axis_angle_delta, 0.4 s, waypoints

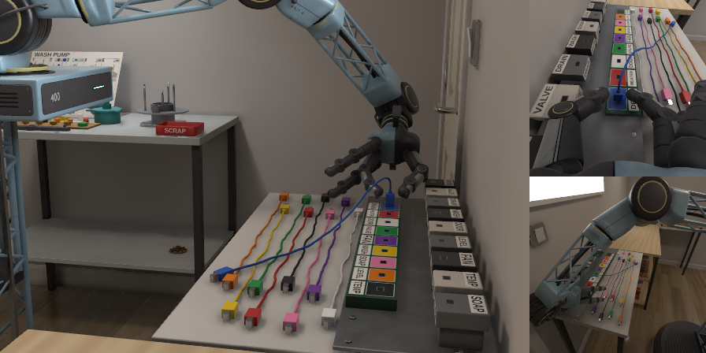R 818 106 59, -2 -85 -53, -100 3 0, 28, tips 0 -27 175, 30 123 158, 0 25 178, -30 120 161. Base. Camera 799 -1277 394, -17 96 -22, 98 17 0

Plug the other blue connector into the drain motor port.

position: -0.1 1.9 5.8; gripper: 2.8; thumb: 0.0 0.0 0.0; index: 0.0 0.1 -0.1; middle: 0.0 -0.1 -0.1; ring: 0.0 0.4 -0.4
